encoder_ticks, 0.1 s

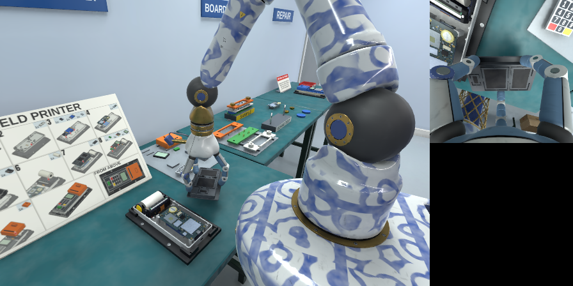R joints 48 33 33 131 136 -25 -53, 385 -111 74, 2 -1 -100, -28 -96 0, 85, tips 0 -51 146, 41 21 146, -48 27 146. Torso joints 578. Base. Camera 149 385 469, 33 -83 -45, -93 -38 2
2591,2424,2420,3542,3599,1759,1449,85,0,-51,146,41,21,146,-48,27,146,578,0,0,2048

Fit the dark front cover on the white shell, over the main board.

2561,2419,2496,3576,3539,1746,1340,70,0,-47,146,32,18,145,-35,20,145,578,0,0,2048
